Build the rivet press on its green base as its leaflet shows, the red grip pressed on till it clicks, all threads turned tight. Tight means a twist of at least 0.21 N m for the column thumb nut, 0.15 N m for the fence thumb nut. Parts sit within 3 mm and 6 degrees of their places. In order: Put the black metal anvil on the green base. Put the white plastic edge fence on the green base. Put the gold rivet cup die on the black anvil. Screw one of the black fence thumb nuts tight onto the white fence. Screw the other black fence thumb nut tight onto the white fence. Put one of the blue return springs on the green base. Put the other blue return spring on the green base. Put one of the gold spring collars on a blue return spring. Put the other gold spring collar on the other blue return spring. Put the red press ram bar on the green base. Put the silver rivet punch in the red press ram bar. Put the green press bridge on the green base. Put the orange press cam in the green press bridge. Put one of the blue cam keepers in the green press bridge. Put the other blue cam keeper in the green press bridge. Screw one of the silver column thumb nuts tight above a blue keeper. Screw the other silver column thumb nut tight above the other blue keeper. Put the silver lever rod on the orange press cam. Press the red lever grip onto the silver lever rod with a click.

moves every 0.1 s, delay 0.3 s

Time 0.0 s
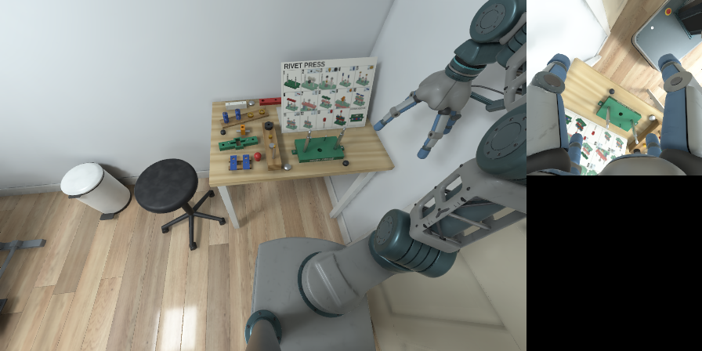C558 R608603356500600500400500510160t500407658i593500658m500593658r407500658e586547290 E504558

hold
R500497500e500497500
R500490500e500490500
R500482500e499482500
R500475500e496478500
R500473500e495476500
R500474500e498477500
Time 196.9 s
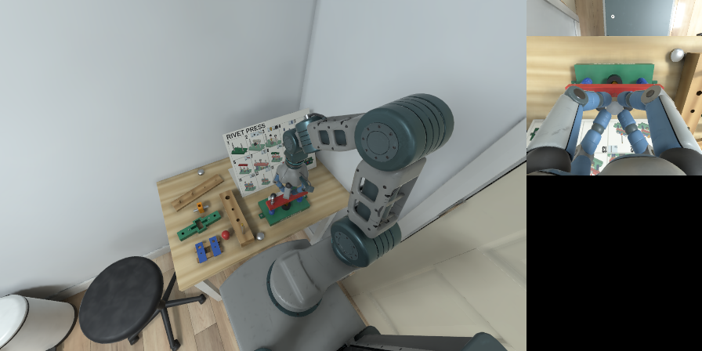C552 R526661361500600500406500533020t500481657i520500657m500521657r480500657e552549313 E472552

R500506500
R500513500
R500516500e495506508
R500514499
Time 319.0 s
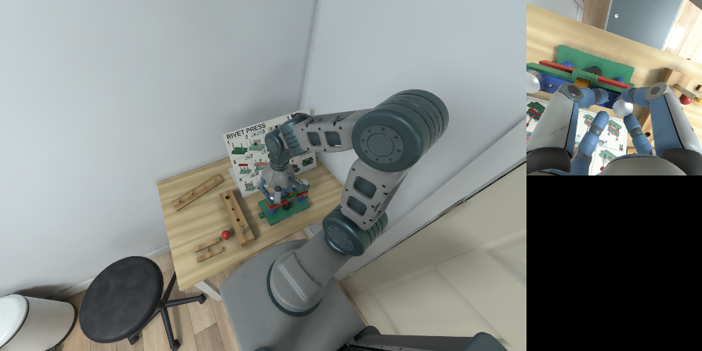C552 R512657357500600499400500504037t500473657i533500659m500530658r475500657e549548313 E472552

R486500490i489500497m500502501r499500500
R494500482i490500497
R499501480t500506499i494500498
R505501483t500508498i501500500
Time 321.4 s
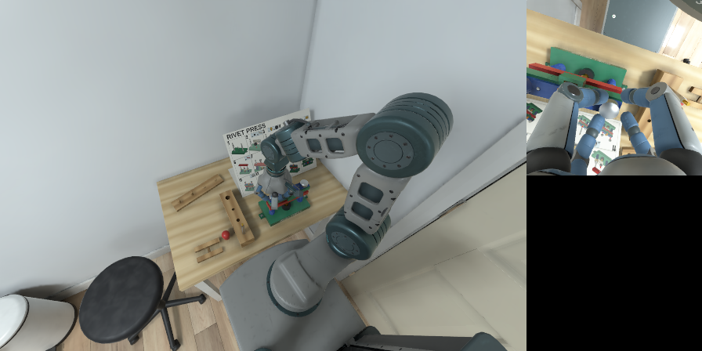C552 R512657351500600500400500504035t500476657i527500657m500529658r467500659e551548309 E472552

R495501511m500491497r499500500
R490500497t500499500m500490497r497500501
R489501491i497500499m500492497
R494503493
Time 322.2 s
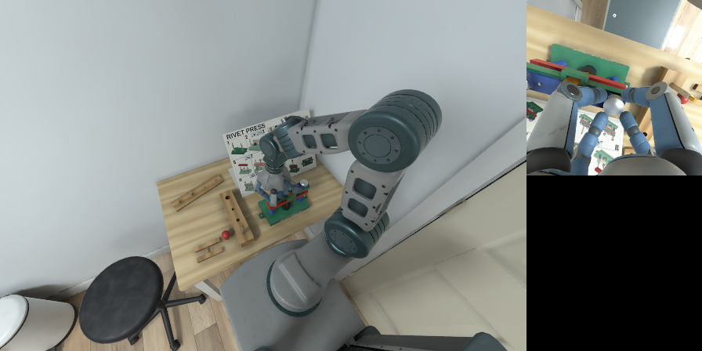C552 R510658354500600500400500504033t500473657i528500658m500525656r473500657e548548312 E472552

Rt500504500i495500500m500497501r505500500
hold
Rt500504500i495500500m500496500r505500500
Rt500504500i495500500m500495500r499500500
Rt500499501i500500499m500497500r499500500
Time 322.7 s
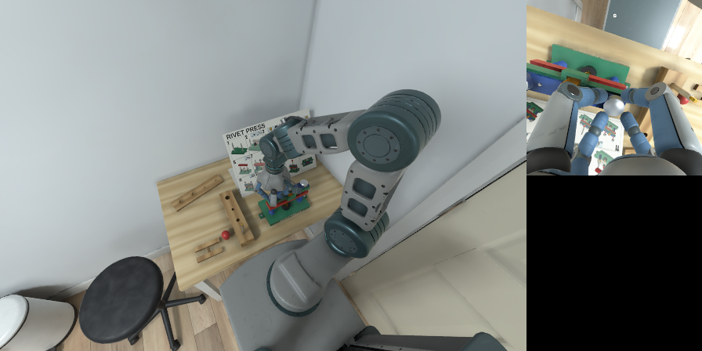C552 R510658354501600500400501504031t500475657i525500658m500525658r475500658e548548312 E472552

Rt500504498i492500496m500492496r509500496
Rt500509496i484500493m500485493r517500493
Rt500513494i479500490m500480490r521500490
R500501500500505501500m500481490
R500500500500516501500
R500500500500524500500
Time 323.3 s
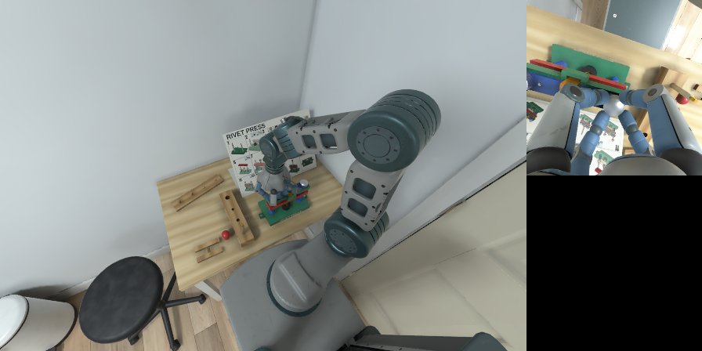C552 R510658354501600500400501504027t500477657i522500657m500522657r477500657e548548312 E472552

R500500500500527500500
R500500500500527500500
R501500499500527500500m500484491
R501501498499522500500m500486493
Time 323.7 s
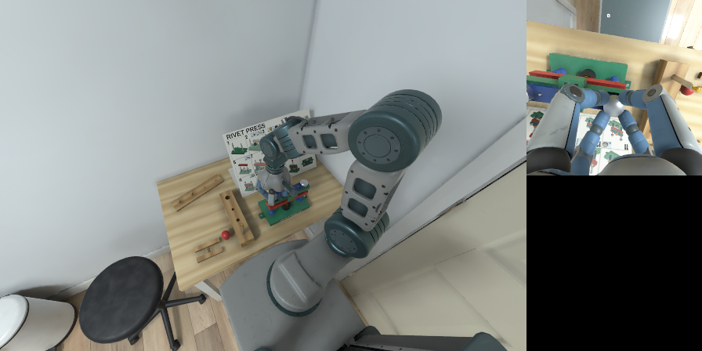C552 R510658354500600500404500527026t500477657i522500657m500522657r477500657e548548312 E472552

R501501499499512500500
Ri480499490r518499491
hold
Ri480499490r518499491
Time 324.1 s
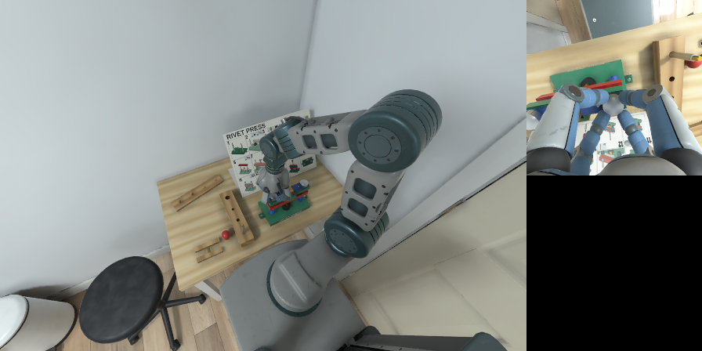C552 R510658354500600500417500556026t500475657i522500657m500520656r478500657e548548312 E472552

Ri480499490r518499491
Ri480498490m501486493r518498491
Ri480498490r518498492
Ri480498490m501486494r518498492
R500500500500500500500i480498490m501486494r518498492
Ri480498489m501486493r518498491
Ri480497489m501486493r518497491
Ri480497489m501486493r518497491
Rt500512495i482497492m501488495r515497493
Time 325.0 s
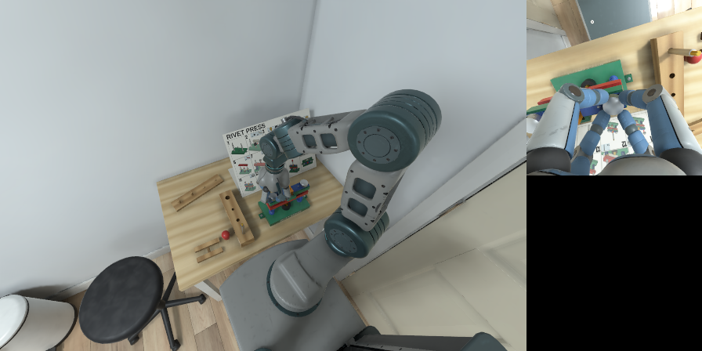C552 R510658354500600500417500556026t500475657i523500658m500521656r478500657e548548312 E472552

Rt500505498i492499497m500495498r506499497
Rt500499500i501500500m500501500r499500500
Rt500497500i503500500m500503500r497500500
Rt500496500i504500500m500504500r496500500
hold
Rt500499500
Rt500501500r498500500
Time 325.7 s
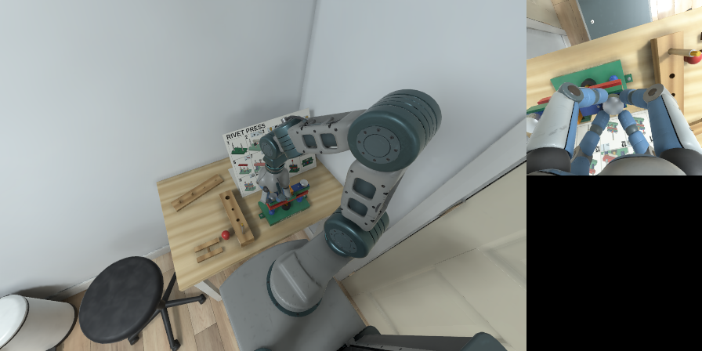C552 R510658354500600500418500557031t500473657i525500658m500523657r476500657e548548312 E472552

hold
R500497499
R501494499500501500500
R501490499t500499500i502500499m500502500r498500500
R500487500m500503500
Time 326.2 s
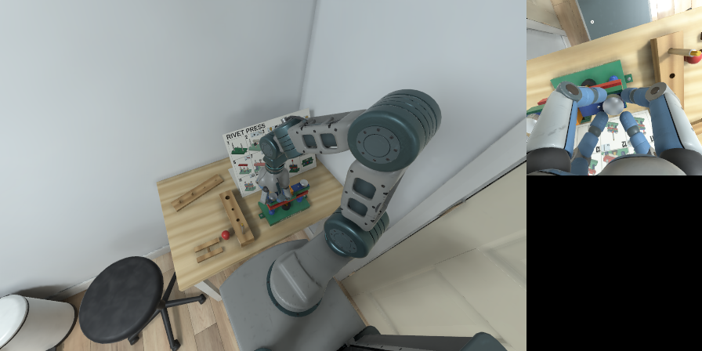C552 R510657354500600500418500557035t500472657i528500658m500525657r473500657e549548312 E472552

R500490500i501500500m500503501
hold
hold
Rm500501500
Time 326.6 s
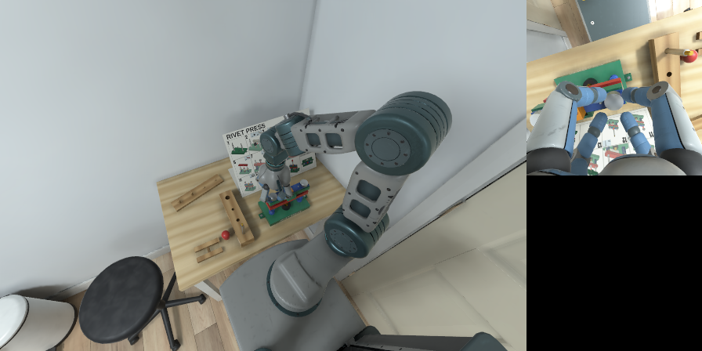C552 R510653354500600500418500558038t500471657i529500657m500528657r471500657e551548309 E472552

hold
R497498498t500505500i495500500m500495500r504500500
R492494493m500495500
R483491485t500505500i494500500m500495500r504500500
R472493475t500504500i495500500m500495500r504500500
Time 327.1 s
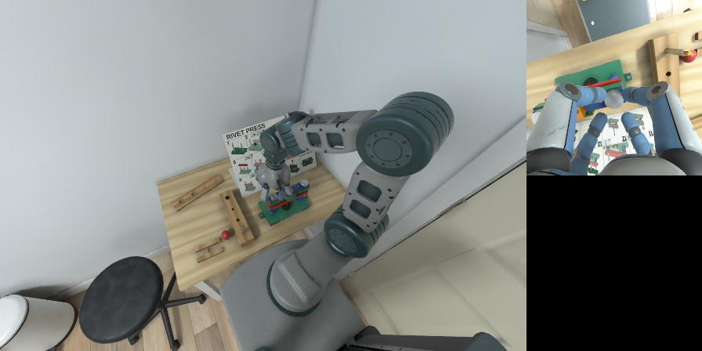C552 R509652353500600500418500558035t500473657i527500658m500527657r473500657e551548309 E472552

R463497468t500503500r504500500
R458502465499499500500i497500499m500498499r502500500
R458507465t500505498i491500496m500492497r507500497
R462514467500499500500t500501500i499500500m500499500r501500500
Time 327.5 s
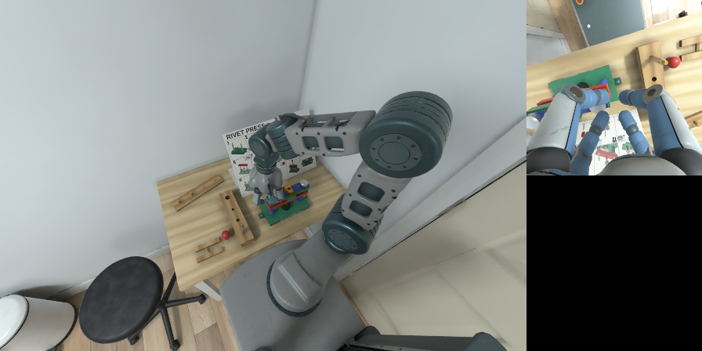C552 R499650345500600501418500558025t500478657i522500658m500522657r477500657e550547309 E472552

R470519474i502500501m500501501
R483521485t500498501
R494518494
hold
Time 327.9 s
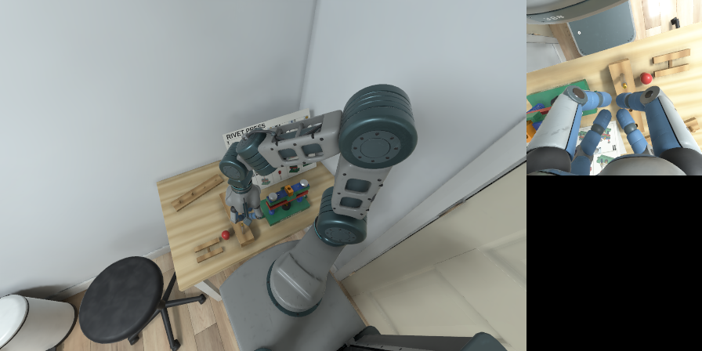C552 R483655332501600501418500557020t500480657i519500657m500519657r480500656e539548315 E472552

R500502500
hold
hold
R500507500
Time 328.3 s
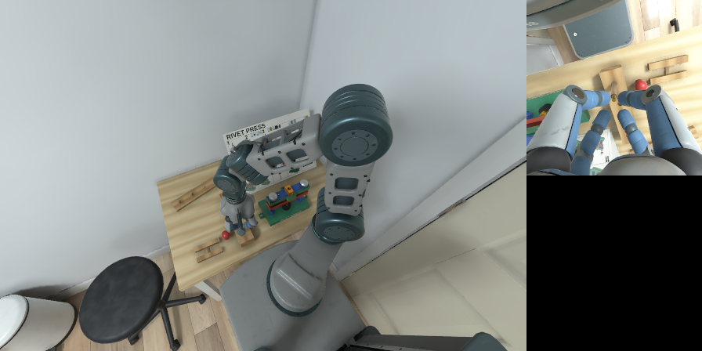C552 R482660330500600500418500557022t500479657i521500657m500521657r479500657e535549316 E472552

R501515500e491504500
R501521501e486506501
R500523500
R500524500
R500524500
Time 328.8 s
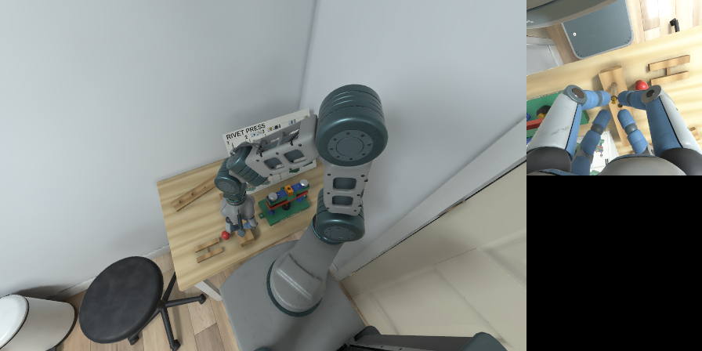C552 R482664330500600500418500557022t500479657i521500657m500521657r479500657e532550316 E472552

R500521500
R500516500
R500509500
hold
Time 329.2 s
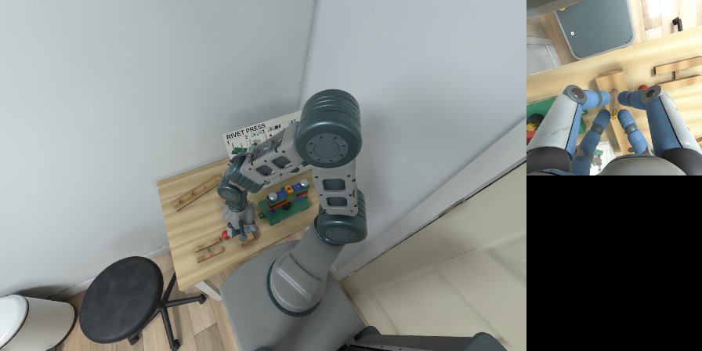C552 R482674330500600500418500557022t500479657i521500657m500521657r479500657e524553318 E472552

hold
hold
Rt500505500i495500500m500495500r504500500
hold
